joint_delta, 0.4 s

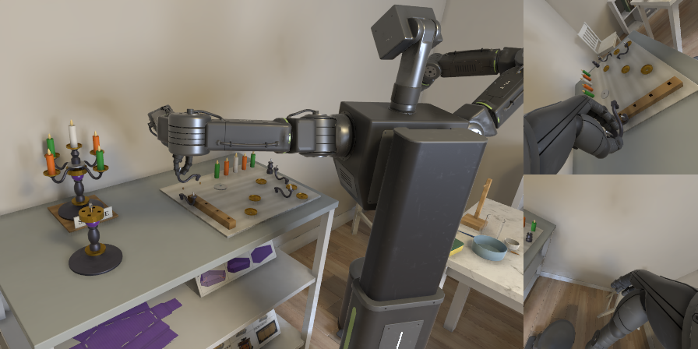R joints -9 128 15 119 99 -46 46, 482 -300 1184, 0 0 -100, 100 0 0, 81, tips 13 -10 103, 18 89 104, 3 90 105, -11 90 102, -24 88 86. L joints 69 98 -80 94 116 -60 -62, 389 518 992, -5 15 -99, -67 73 15, 13, tips 14 -26 104, 19 -49 104, 5 -54 105, -8 -36 47, -18 -35 43. Torso joints 769. Base. Camera -803 594 1543, 87 -25 -42, -24 -97 9

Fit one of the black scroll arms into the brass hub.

R499501501499501500499500 L531689440533568542531487t500490497i500501500m500508496r500500500l500500500 B500500500
